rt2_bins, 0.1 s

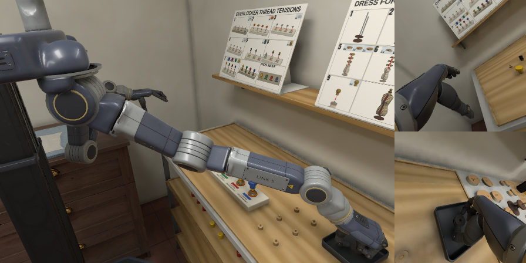R 623 -549 17, 8 4 -100, 71 -71 3, 18, tips 18 24 107, 17 68 108, 7 45 63, -10 43 56, -22 42 51. L 399 350 202, 50 0 -87, -87 0 -50, 96, tips 15 12 123, 21 -106 124, 4 -106 125, -13 -107 122, -28 -104 102. Base. Camera 93 -819 589, 36 84 -41, 90 -43 -8

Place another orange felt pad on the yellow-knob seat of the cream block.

0 128 128 128 128 128 128 189 128 129 127 128 128 128 128 129 130 128 127 130 129 126 131 128 128 128 128 128 128 0 128 128 128 128 128 128 128 128 128 128 128 128 128 128 128 128 128 128
